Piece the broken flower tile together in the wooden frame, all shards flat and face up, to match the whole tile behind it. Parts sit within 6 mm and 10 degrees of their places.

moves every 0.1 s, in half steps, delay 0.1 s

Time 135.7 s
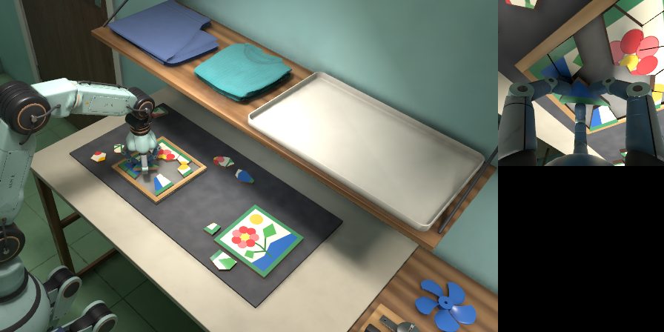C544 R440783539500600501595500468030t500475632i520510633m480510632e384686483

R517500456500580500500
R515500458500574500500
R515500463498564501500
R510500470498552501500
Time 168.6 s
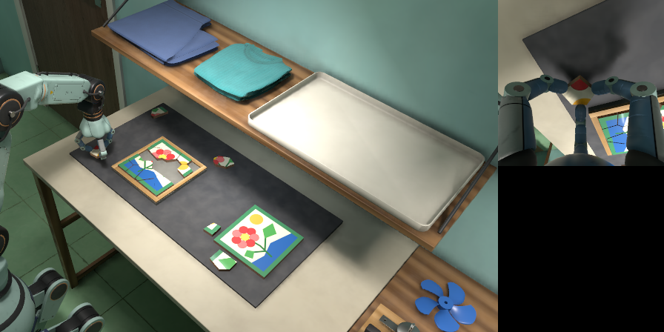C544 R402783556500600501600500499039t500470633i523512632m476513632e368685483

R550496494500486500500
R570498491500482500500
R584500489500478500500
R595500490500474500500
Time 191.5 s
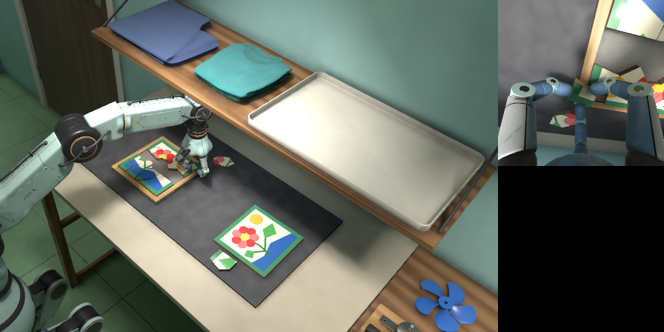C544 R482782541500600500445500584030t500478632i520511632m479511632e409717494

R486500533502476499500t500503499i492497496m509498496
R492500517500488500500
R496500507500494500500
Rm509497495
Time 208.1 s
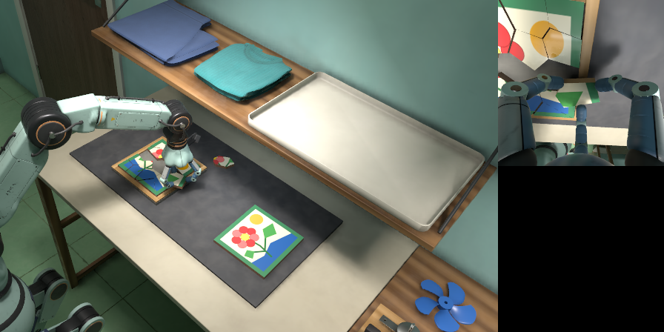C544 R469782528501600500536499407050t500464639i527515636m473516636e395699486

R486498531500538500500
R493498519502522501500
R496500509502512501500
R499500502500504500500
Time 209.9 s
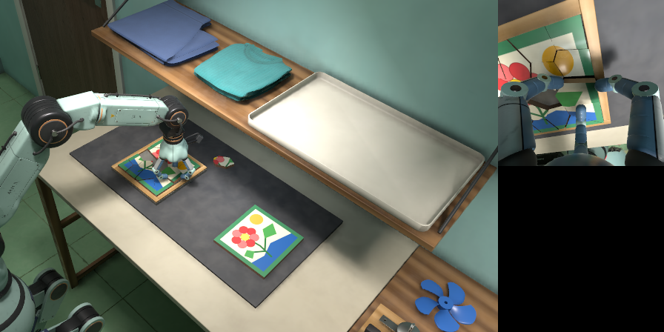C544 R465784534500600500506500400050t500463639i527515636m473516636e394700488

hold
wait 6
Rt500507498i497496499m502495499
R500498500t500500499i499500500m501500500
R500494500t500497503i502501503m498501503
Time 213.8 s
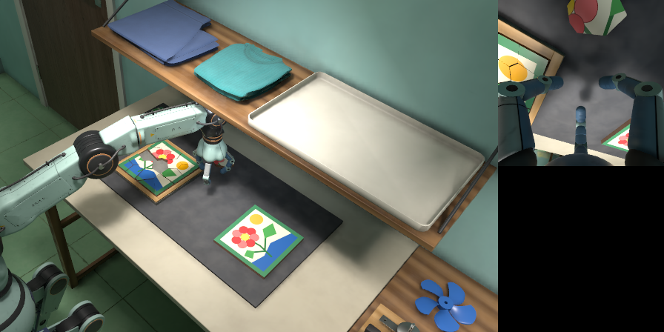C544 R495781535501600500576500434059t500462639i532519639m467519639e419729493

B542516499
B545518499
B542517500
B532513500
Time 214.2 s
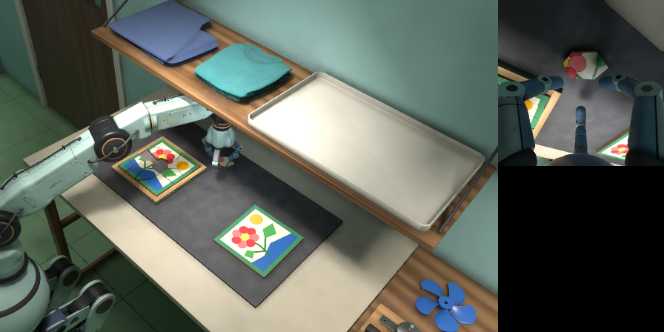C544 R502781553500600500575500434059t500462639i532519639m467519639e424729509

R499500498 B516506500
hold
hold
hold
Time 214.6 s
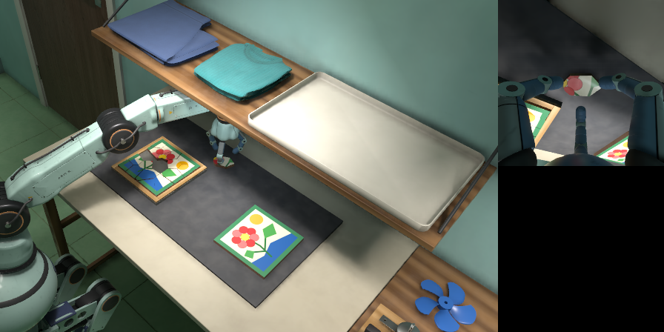C544 R504781559500600500575500434059t500462639i532519639m467519639e428729518

hold
hold
R498508501
R498518501
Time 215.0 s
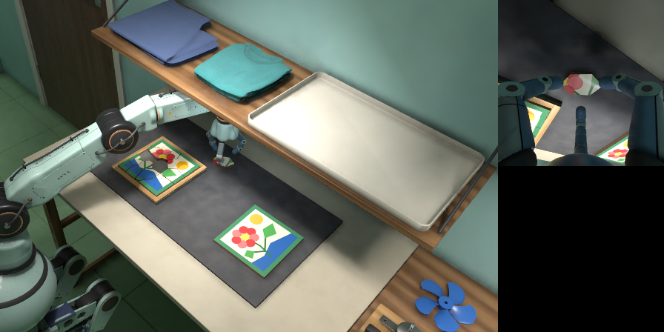C544 R504782559500600500575500434059t500462639i532519639m467519639e427729518

R498524501
R500526500
R500526500
R500524500
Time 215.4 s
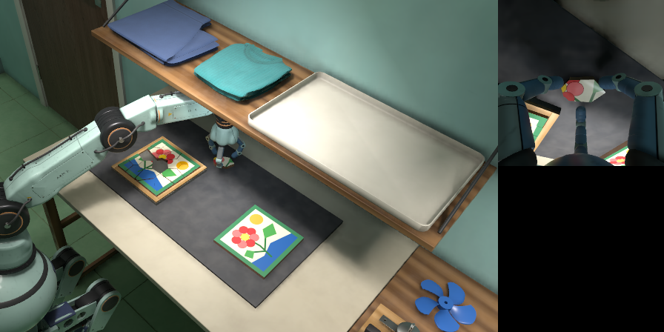C544 R504787559500600500575500434059t500462639i532519639m467519639e427728518

R500518500
R500512500
hold
hold
Rt500504497i495497494m505497494
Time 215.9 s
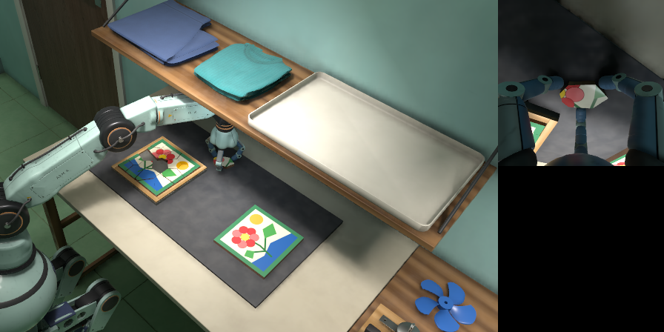C544 R503790559500600500575500434059t500463639i533519639m467519639e427728518

Rt500505494
hold
Ri500500501m499501502
Rt500501502i496498499m504498499
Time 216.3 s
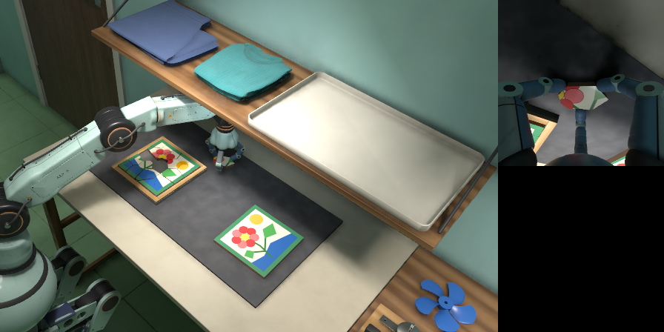C544 R504791559500600500575500434051t500467634i529517634m470517634e427728518

Rt500502503i491495497m509495497
Rt500506502i487493494m514492493
Rt500507499
R500498500t500508498
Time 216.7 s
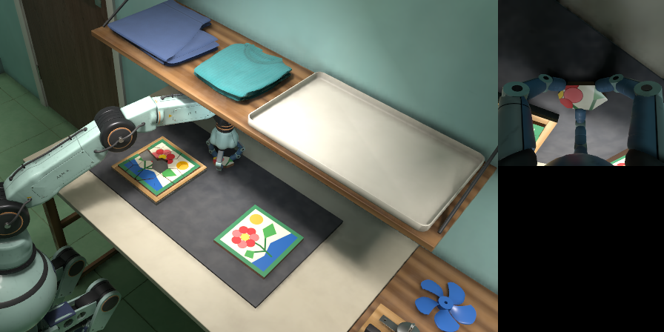C544 R504790559500600500575500434049t500467637i528515634m472515634e427728518

R501494502m512495495
R501488502
R498484501
R498480499m512494495
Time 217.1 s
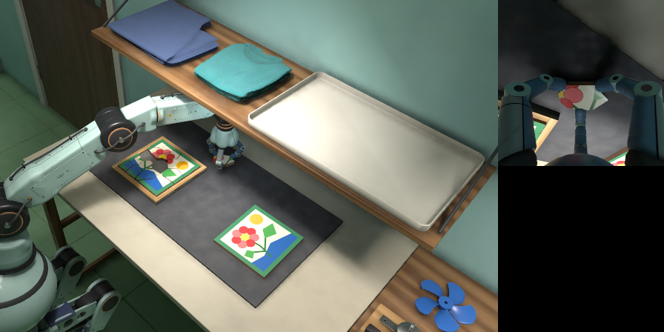C544 R504789559500600500575500434048t500468637i528515634m472516634e427728518

R500476500
R500476500
R500482500
R500484500
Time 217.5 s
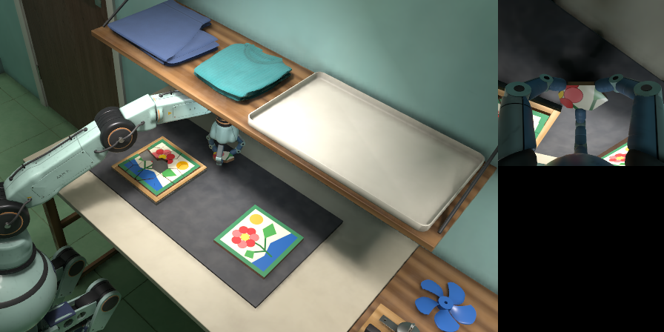C544 R503784559501600500575500434048t500468637i528515634m472515634e427728518

R500490500
R500492500
Rt500508497i488496496
hold
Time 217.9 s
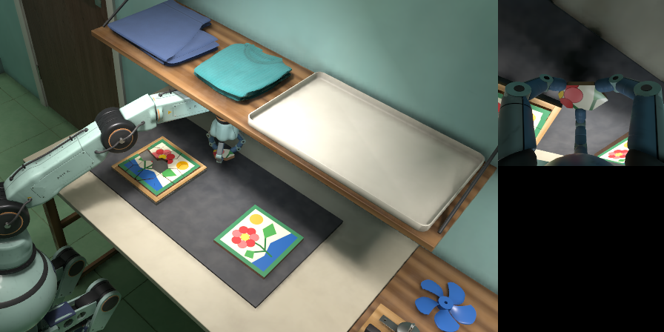C544 R503782559501600500575500434048t500468637i528515634m472515634e427728518

hold
hold
hold
R499500498
hold
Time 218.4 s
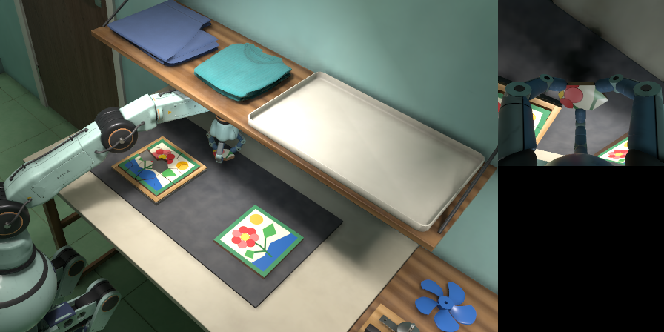C544 R503782559500600500575500434048t500468637i528515634m472516634e427728518

hold
hold
B495501500
B483503500
B468506500
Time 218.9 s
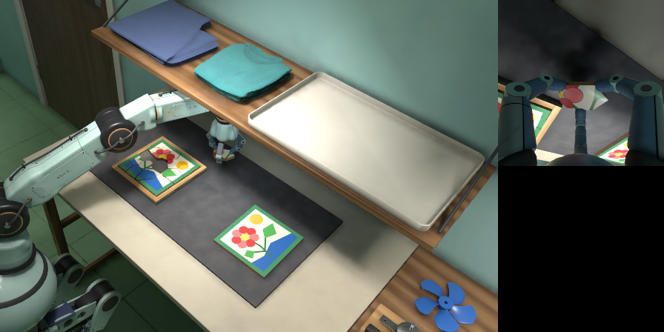C544 R503782559500600500575500434048t500468637i528515634m472516634e426728517

B456508500
Rt500508496i488496496m511494496 B452509500
B457508500
B469506500
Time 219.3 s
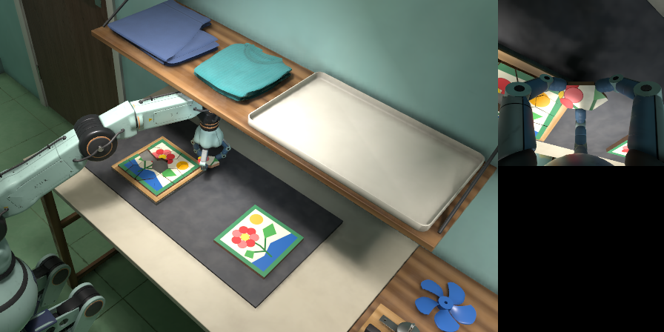C544 R489781548501600500575500434048t500468637i528515634m472516634e413728507

B485503500
R503504503500500500500
hold
hold
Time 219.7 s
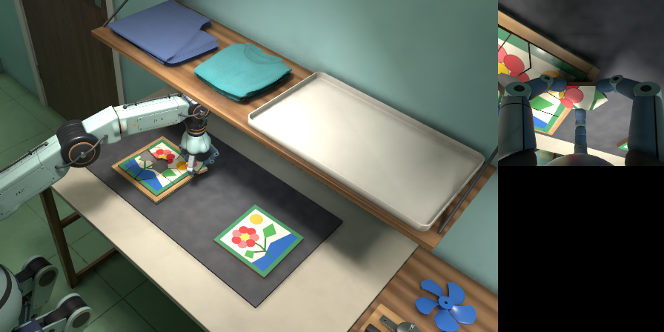C544 R482782542501600500575500434048t500469636i527516634m471516635e405728501

hold
hold
R489500499500508500500
R477500498500516500500
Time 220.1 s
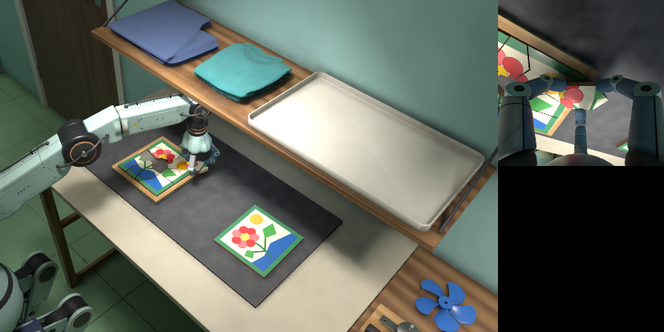C544 R482782543501600500575500434048t500469636i527516634m471516635e406727502

R462498496500526500500
R450498493500536500500
R438498492500548500500
R432498494500556500500
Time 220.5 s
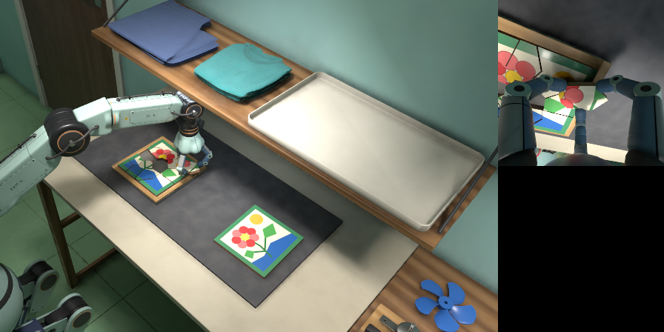C544 R475782542501600500562500421048t500469636i527516634m471516635e398716500

R433498498500564500500m513494495
R438498503500570500500
R449500510500572500500
R461500517498570501500
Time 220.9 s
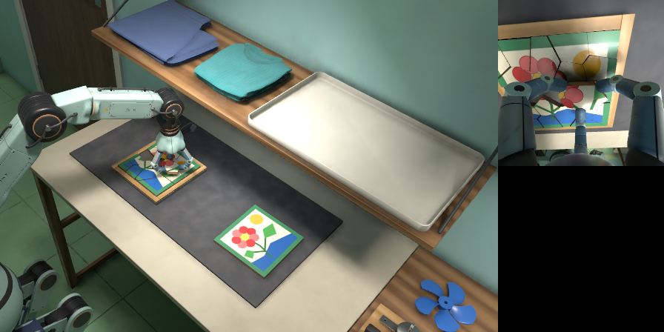C544 R461782542501600501518501402048t500469636i527516634m471516635e386703497

R472500518499562502500m513495495
R482500517501548502500
R491500511500534500500
R494500508500518500500
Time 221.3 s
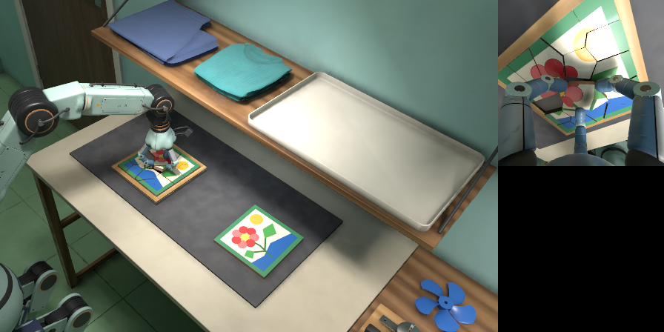C544 R454782545501600500473501404047t500470636i527516634m471516635e383700498

R497498503500508500500
hold
R500500500
hold
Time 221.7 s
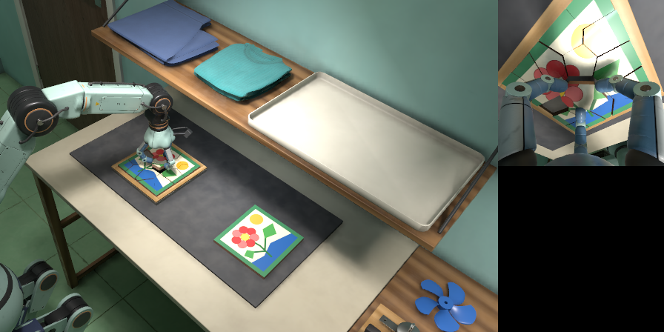C544 R453782546501600500464501407047t500470636i528516634m471516635e382700498

hold
Ri488497496
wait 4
R502500501
hold
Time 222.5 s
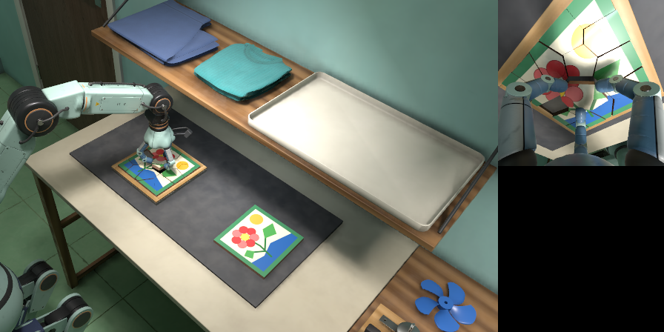C544 R453782546501600500465501406047t500470636i527516635m471516635e382700498

hold
hold
R502500501500502500500i488497495m514495494
R505500503
R505502503500502500500
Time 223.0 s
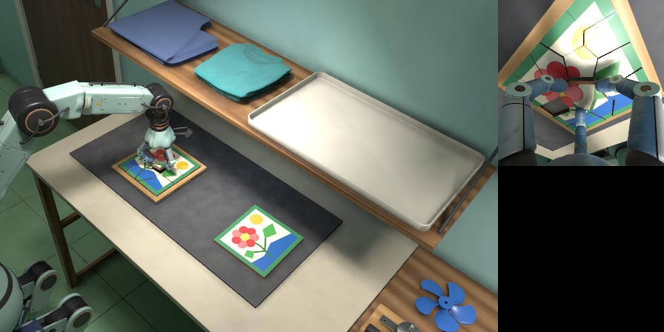C544 R454782546501600500464501407047t500470636i527516634m471516635e383701499

R502504501
R500506500
R500508500
R500510500
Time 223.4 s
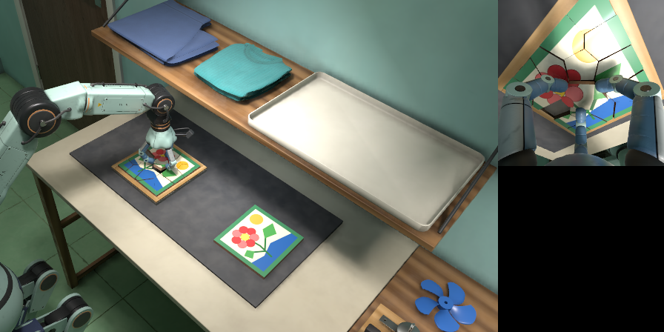C544 R454783547501600500463500407047t500470636i528516634m471516635e384701499

R500510500
R500506500m513496495
hold
hold
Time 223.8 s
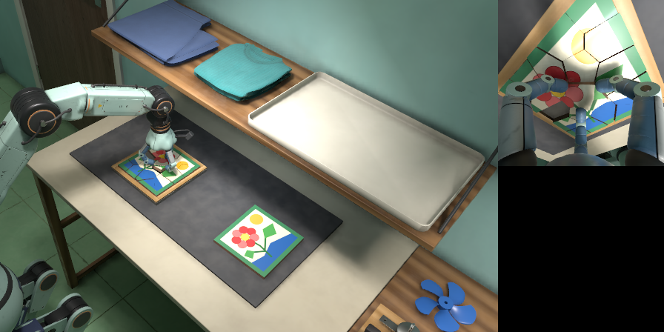C544 R454785547501600500463501407047t500470636i528516634m471516635e384702499

hold
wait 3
R500496500
R500490500
R500486500t500505498i487497496m514495495
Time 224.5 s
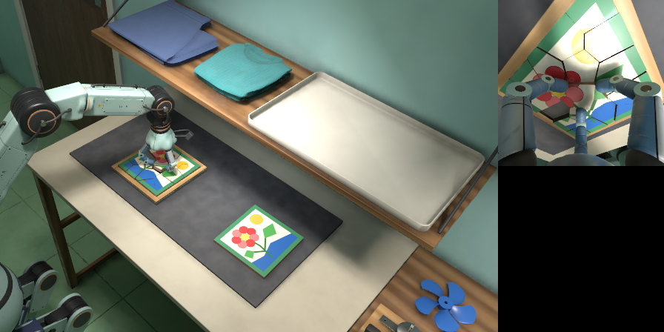C544 R454784547501600500463500407047t500470635i528516634m471517635e384701499

R500486500
hold
Ri487497495m514495494
hold
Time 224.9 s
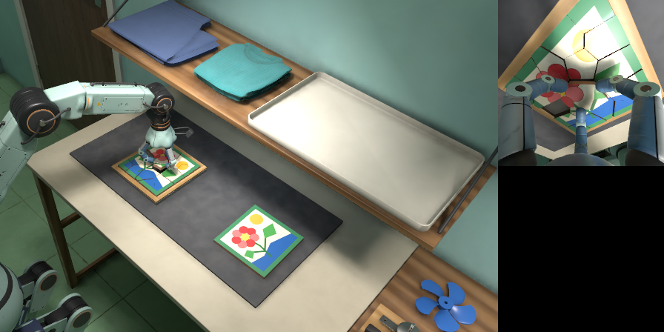C544 R454782547501600500463501407047t500470636i528516635m471517635e383701499

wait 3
R498500501
R498502501500502500500
R498504501
R500508500
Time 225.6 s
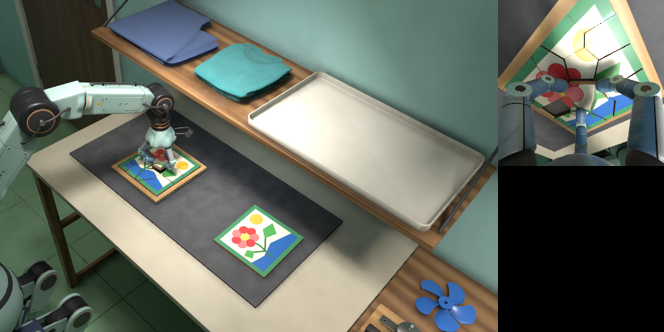C544 R454782547501600500463501407047t500470636i528517635m472517635e383701499

R500510500
R500510500
R500510500t500504498
hold
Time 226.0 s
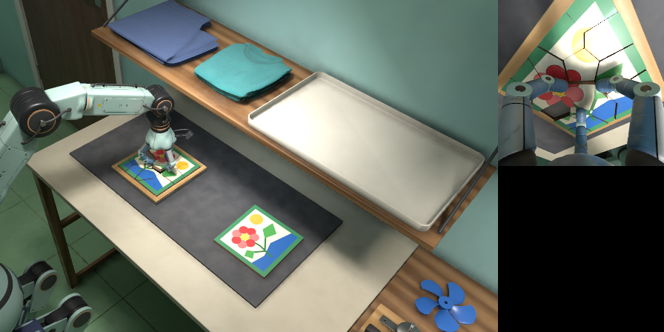C544 R454784547501600500463501407047t500470636i528517635m472517635e384701499

R501502502
Rm514495495
Ri487497495m513496495
hold
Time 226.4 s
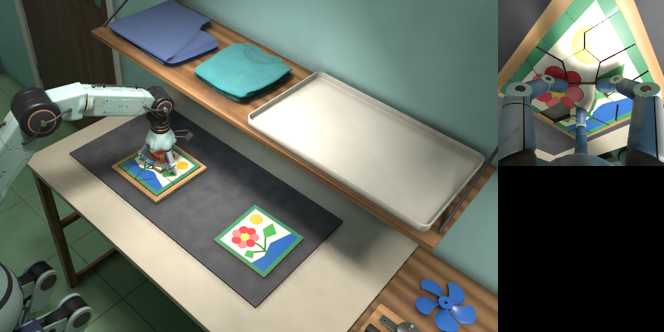C544 R454785547501600500463501407047t500470635i527517635m471517635e384702499

hold
R500500500m514495495
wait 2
Rt500503499i493498498m507497498
R500498500t500501500i499500500m501500500
R500494500t500498500i502501503m498501503
R500492500t500495499i503502505m497502505
